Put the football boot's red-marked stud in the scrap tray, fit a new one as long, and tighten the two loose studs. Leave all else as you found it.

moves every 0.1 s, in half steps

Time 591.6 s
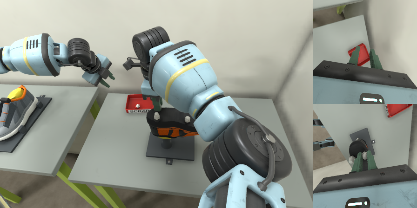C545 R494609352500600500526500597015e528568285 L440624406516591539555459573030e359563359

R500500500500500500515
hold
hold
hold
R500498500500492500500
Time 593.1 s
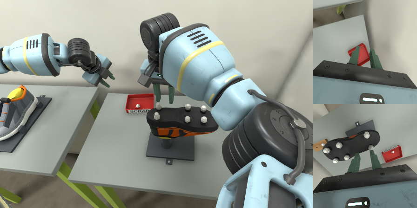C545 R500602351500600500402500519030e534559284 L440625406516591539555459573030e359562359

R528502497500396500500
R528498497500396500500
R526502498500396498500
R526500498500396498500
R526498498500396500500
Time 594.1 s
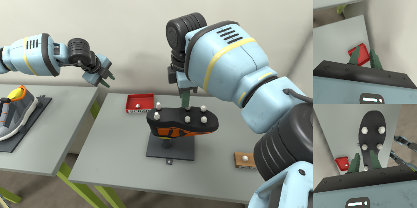C545 R514602349500600500511500401030e543554279 L440625406516591539555459573030e359562359

R518500497500440500500
R514500498500456500500
R508502499500478500500
hold
R498500500500500500500
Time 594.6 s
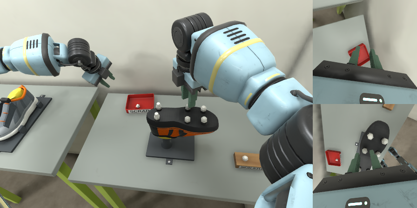C545 R517602349500600500537500407030e544554278 L440624406516591539555459573030e359562359

hold
hold
hold
R500516500500502500494
R500530502
R500530502
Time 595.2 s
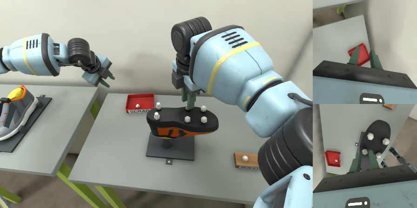C545 R517606349500600500536500407024e544556278 L440624406516591539555459573030e359562359

R500520500
R500512498
R500504500502500500484
hold
R500500502
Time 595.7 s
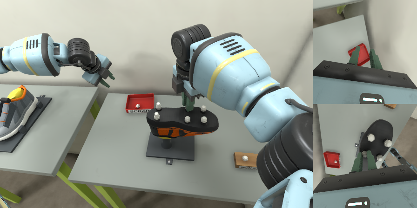C545 R517609349500600500536500407015e544558277 L440624406516591539555459573030e359562359

hold
R500500502500508500500
R500500502500546500500e500496500
R500500502500584500500
R500500502500604500500
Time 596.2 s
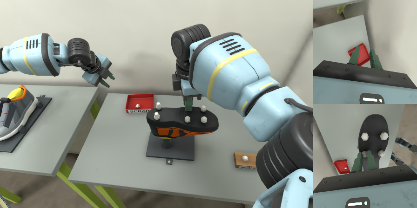C545 R517609349500600500495500400015e544557277 L440624406516591539555459573030e359562359

R500500500500608500500
R500500500500608500500e500506500
R500500500500608500500
R500500500502608502500
R500500500502606502500
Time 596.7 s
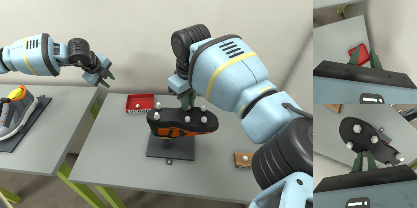C545 R517609349500600500413500451015e543560278 L440624406516591539555459573030e359563359

R500500500500606502500e498506498
R500500500500608502500
R500500498500608500500
R500500498500608500500
R498500498500606502500e498510500
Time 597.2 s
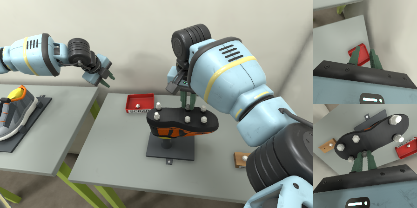C545 R517609349500600500412501547015e542563278 L440625406516591539555459573030e359562359

R498500498500608502500
R498500498500606502500
R498500500500606502500
R498500500500608502500e496512499
R498500500500608502500
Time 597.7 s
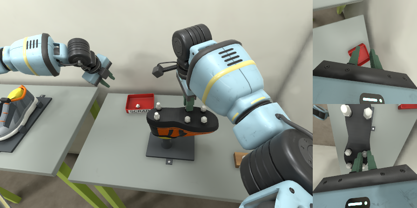C545 R517609349500600499493501600015e541566278 L440624406516591539555459573030e359563359

R498500500500608502500
R498500500502606502500
R498500500502606502500e494514499
R498500502502600502500
R498500502502564500500
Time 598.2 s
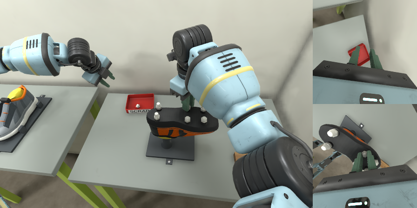C545 R517609349500600500576500565015e539570277 L440624406516590539555458573030e359562359

R498500502500524500500
hold
hold
R500500500500500500500
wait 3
R500500500500500500510
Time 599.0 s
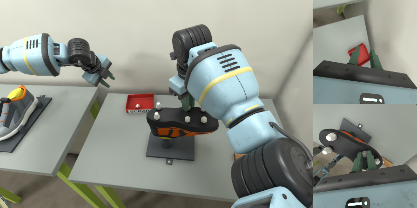C545 R517609349500600500579500561015e539571277 L440624406516591539555459573030e359562359

R500500500500500500509
hold
hold
R500500500500496500500
R500500502500458500500e512478500
R500500500500412500500
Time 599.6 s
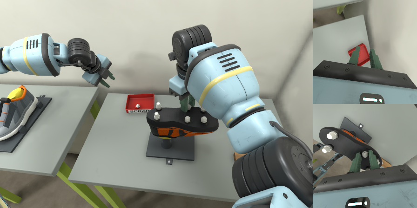C545 R517609349500600500571500570024e540569277 L440625406516591539555459573030e359562359

R502498500500390500500
R500500500500386500500e510480498
R500500500500384500500
R500500500500382500500
R500502500500384500500
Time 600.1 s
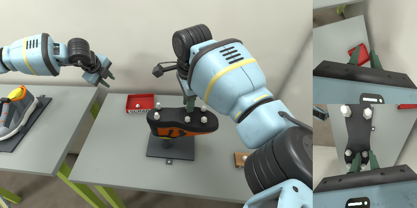C545 R517609349500600500473500596024e542564277 L440624406516591539555459573030e359562359

R500500500500384500500
R500498500500382498500e506482501
R500500500500384498500
R500500500500384500500
R500500500500384500500
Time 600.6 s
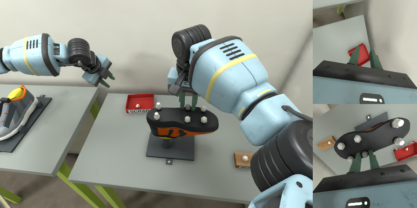C545 R517609349500600500402500521024e543561277 L440625406516591539555459573030e359563359

R500500500500384498500e502484500
R500500500500384498500
R500498500500382500500
R500502500498382500500
R500500500500384498500
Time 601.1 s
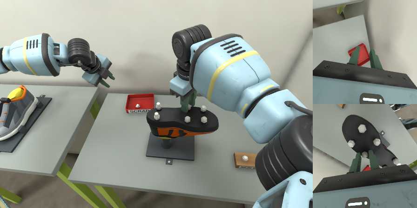C545 R517609349500600500437500422024e544558277 L440625406516591539555459573030e359562359

R498500500500384498500e504488499
R500500500500384500500
R500500500500384500500
R500500500500382500500
R500500500500382498500e500488500
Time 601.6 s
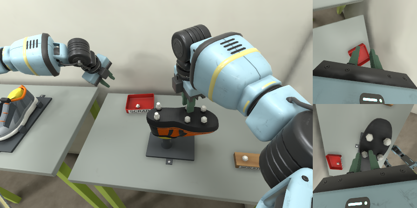C545 R517609349500600500539500408024e545556277 L440624406516591539555459573030e359562359

R500500500500388498500
R500500500500396500500
R500502500500428500500
R500498500500464500484
R500498500500486500500
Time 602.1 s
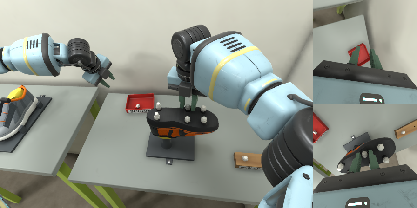C545 R517609349500600500592500461020e545555277 L440625406516591539555459573030e359562359

hold
hold
R500500500500504500500
R500500500500540500500
R500500500500584500500e500500500
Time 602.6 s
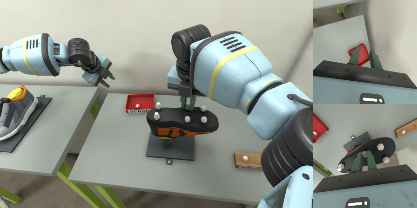C545 R517609349500600500588500452015e545555277 L440624406516591539555459573030e359562359

R500500500500610502500
R500500500500616502500
R502500500500616500500
R502500500500616500500e500504500
R502500500500616500500
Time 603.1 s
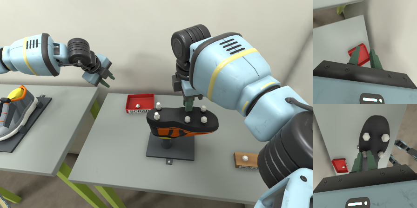C545 R517609349500600500501500400015e544557277 L439624406516591539555459573030e359562359

R502500500500616500500
R502500500500616500500
R502500498500616500500e500504498
R502500498500618502500
R502500498500616502500
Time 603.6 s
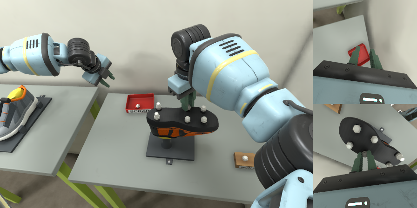C545 R517609349500600500412500453015e544559277 L440624406516590539555459573030e359562359

R502500498500618500500
R502500498500618500500e498508500
R500500498500616502500
R500500498500616502500
R500500498500616502500e498510498
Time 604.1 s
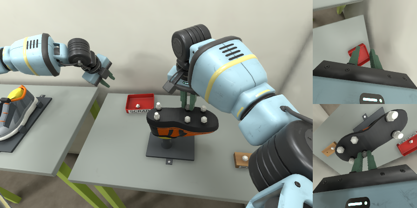C545 R517609349500600500418500557015e543562277 L440625406516591539555459573030e359562359

R500500498500616502500
R500500498500618502500
R500500498500618502500
R500500498500616502500e498512498
R500500498500616500500
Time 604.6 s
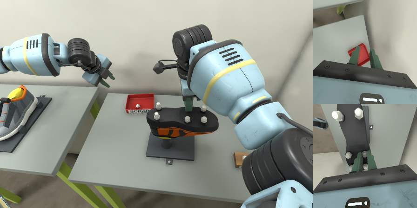C545 R517609349500600500512500599015e542565277 L440625406516591539555459573030e359562359

R500500500500616500500
R500500500500614502500
R500500500502578500500e498508498
R500500500502532500500
hold
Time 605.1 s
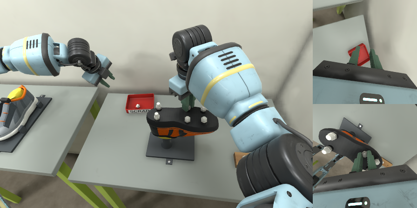C545 R517609349500600500579500562015e540568277 L440624406516590539555459573030e359562359

R500500500500500500500
hold
R500500500500500500510
R500500500500500500509
hold
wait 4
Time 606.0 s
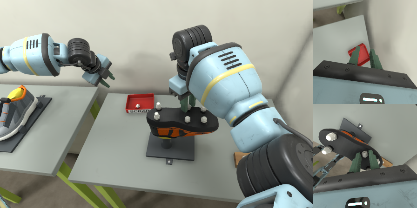C545 R517609349500600500579500561024e540568277 L440625406516591539555459573030e359562359

hold
R500498500500496500500
R500498500500460500500
R500500500500414500500
R500500500500390500500
R500500500500384500500e508482501
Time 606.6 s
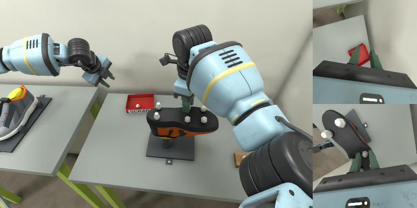C545 R517609349500600500537500593024e541567277 L440624406516591539555459573030e359562359

R500500500500384498500
R500500500500384498500
R500500500500384500500
R500500500500384500500e506484501
R500500500500382500500
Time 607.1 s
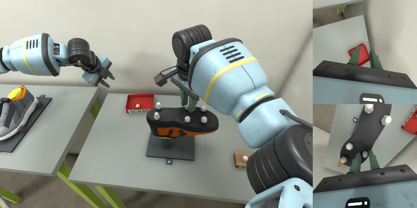C545 R517609349500600500435500576024e543563277 L440625406516591539555459573030e359562359

R500500500500384500500
R500500500500384498500
R500500500500384498500
R500500500500382498500e502484502
R500500500500384500500
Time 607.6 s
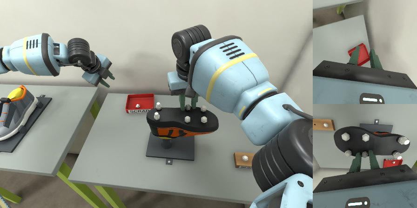C545 R517609349500600500403501477024e544560277 L440624406516591539555459573030e359562359

R500500500498384500500
R500502500500384498500
R498500500500382498500e504488501
R500500500500382500500
R500500500500384500500
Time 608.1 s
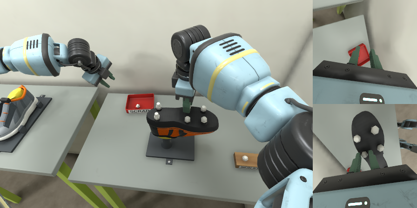C545 R517609349500600500475500403024e544557277 L439625406516591539555459573030e359563359

R500498500500384500500
R500500500500384498500e500488500
R500500500500384498500
R500498500500388500500
R500502500500396500500
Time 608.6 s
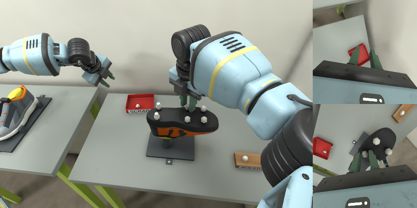C545 R517609349500600500574500432024e545555277 L440624406516591539555459573030e359562359

R500500500500426500500
R500500500500462500484
R500500500500486500500
hold
hold
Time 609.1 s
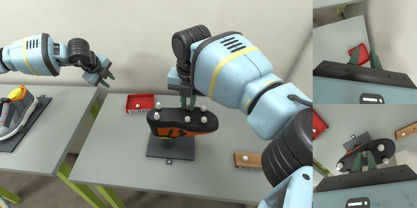C545 R517609349500600500593500463015e545555277 L440624406516591539555459573030e359562359

R500500500500504500500
R500500500500540500500e500496500
R500500500500586500500
R500500500500610500500
R500500500500616500500
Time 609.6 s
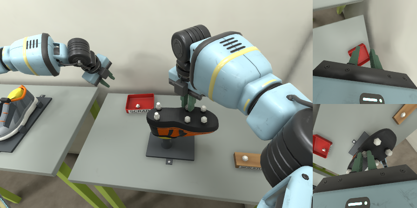C545 R517609349500600500561500421015e544556277 L440624406516591539555459573030e359562359

R502500500500616500500e500502500
R502500500500616502500
R502500500500618502500
R502500500500618500500
R502500500500616500500e500504500
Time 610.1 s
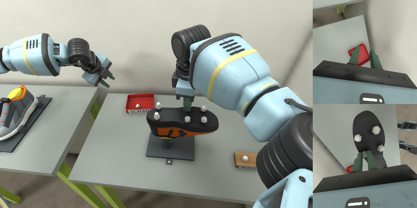C545 R517609349500600500458500409015e544558277 L439625406516591539555459573030e359562359

R502500498500616500500
R502500498500616500500
R502500498500618502500
R502500498500618502500e498508498
R502500498500618500500
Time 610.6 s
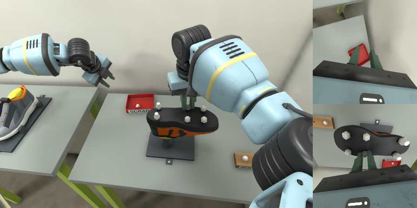C545 R517609349500600500400500495015e543560277 L440624406516591539555459573030e359562359

R500500498500616500500
R500500498500616502500
R500500498500616502500e500508498
R500500498500616502500
R500500498500616502500
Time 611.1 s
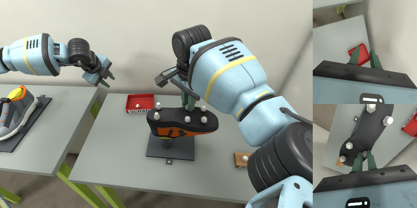C545 R517609349500600500449500586015e542563277 L440624406516591539555459573030e359562359

R500500498500618502500
R500500498500618502500e498512498
R500500498500616502500
R500500500500616502500
R500500500500614500500
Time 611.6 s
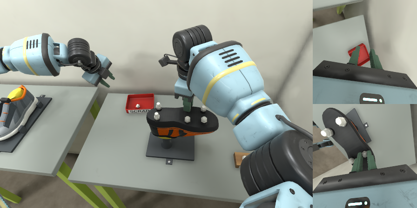C545 R517609349500600500553500585015e541567277 L440624406516591539555459573030e359562359

R500500500500578500500
R500500500500532500500
hold
hold
R500500500502500500510
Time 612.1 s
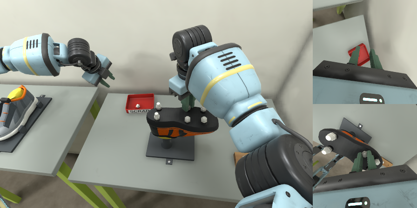C545 R517609349500600500579500562015e540569277 L440624406516591539555459573030e359562359

R500500500502500500509
R500500500500500500500
hold
R500500500500482500500
R500500500500440500500e508484501
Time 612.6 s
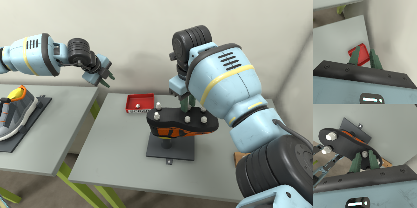C545 R517609349500600500576500565024e540569277 L440625406516591539555459573030e359562359

R500500500500404500500
R500498500500390500500
R500500500500388498500
R500500502500388498500
R500500500500388500500e506482501
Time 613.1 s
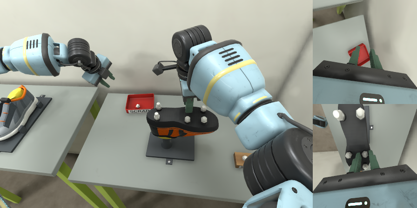C545 R517609349500600500488500599024e542565277 L440624406516591539555459573030e359562359

R500500500498388500500
R500498500500388500500
R498500500500388500500
R500500500500388498500
R500500500500388498500e504484501
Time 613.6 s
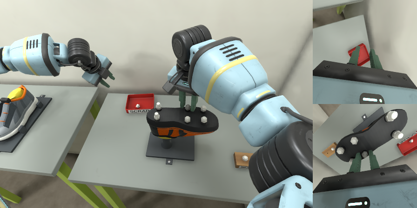C545 R517609349500600500408500539024e543562277 L440625406516591539555459573030e359562359

R500500500500388500500
R502500500500388500500
R500500500500388500500
R500500500500388498500
R500500500500388498500e502486502
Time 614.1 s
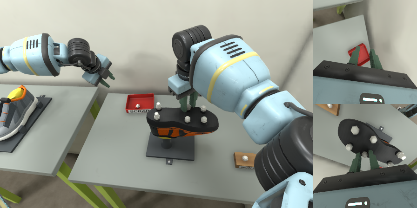C545 R517609349500600500420500440024e544559277 L440624406516591539555459573030e359562359

R500500500500388500500
R500500500500390500500
R500500500500396498500
R500498500500414498500
R498500500500446500500
